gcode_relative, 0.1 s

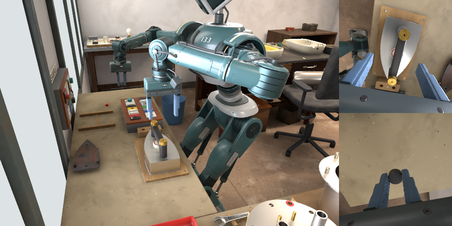R 404 -368 78, 2 -1 -100, 99 -10 2, 23. L 399 297 195, 0 0 -100, 99 -11 0, 75. Base. Camera 649 979 560, -33 -83 -45, -93 37 0

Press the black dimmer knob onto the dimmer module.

T1 G91 G1 X-4.7 Y18.3 Z2.6 A0.0 B0.0 C0.0 S14.6
